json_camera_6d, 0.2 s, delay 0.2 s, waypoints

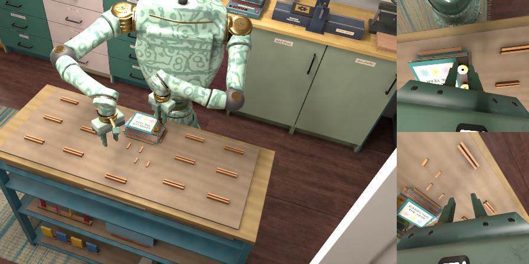R -336 32 1358, -11 69 71, -73 43 -53, 37. L -159 -56 1543, -8 68 72, 79 49 -37, 23. Base. Camera 1166, 10 -69 -72
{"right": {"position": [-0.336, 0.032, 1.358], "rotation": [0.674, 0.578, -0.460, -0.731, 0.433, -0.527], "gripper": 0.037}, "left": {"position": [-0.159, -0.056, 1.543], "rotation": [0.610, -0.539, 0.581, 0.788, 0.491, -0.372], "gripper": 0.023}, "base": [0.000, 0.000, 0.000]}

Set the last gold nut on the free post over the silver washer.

{"right": {"position": [-0.336, 0.032, 1.357], "rotation": [0.674, 0.576, -0.463, -0.733, 0.439, -0.520], "gripper": 0.037}, "left": {"position": [-0.161, -0.057, 1.543], "rotation": [0.993, 0.011, 0.120, 0.075, 0.727, -0.683], "gripper": 0.017}, "base": [0.000, 0.000, -0.001]}
